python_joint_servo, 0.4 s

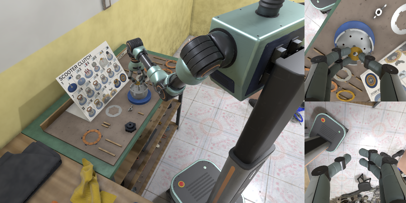R joints -21 20 136 19 -112 66, 286 -277 158, 1 0 -100, 64 -77 1, 16, tips 0 -17 146, 12 16 147, -12 16 147. L joints 28 -6 78 -5 -106 -110, 559 195 143, -1 0 -100, 36 93 0, 14, tips 0 15 145, 12 -17 146, -12 -15 147. Torso joints 891. Base. Camera -291 648 940, 59 -38 -71, -55 -83 -1
right.servo_j([-0.373, 0.343, 2.379, 0.339, -1.957, 1.145])
right.gripper.move(0.016)
right.move_thumb(0.000, -0.017, 0.146)
right.move_index(0.012, 0.016, 0.147)
right.move_middle(-0.012, 0.016, 0.147)
left.servo_j([0.489, -0.099, 1.353, -0.087, -1.847, -1.915])
left.gripper.move(0.014)
left.move_thumb(0.000, 0.015, 0.145)
left.move_index(0.012, -0.017, 0.146)
left.move_middle(-0.012, -0.015, 0.147)
torso.move(0.891)
base.move(0.000, 0.000, 0.000)

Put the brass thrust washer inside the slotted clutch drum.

right.servo_j([-0.373, 0.344, 2.379, 0.341, -1.957, 1.145])
right.move_index(0.012, 0.016, 0.146)
right.move_middle(-0.012, 0.015, 0.147)
left.servo_j([0.498, -0.114, 1.334, -0.098, -1.837, -1.895])
left.gripper.move(0.000)
left.move_thumb(0.000, 0.008, 0.142)
left.move_index(0.012, -0.012, 0.144)
left.move_middle(-0.012, -0.007, 0.144)
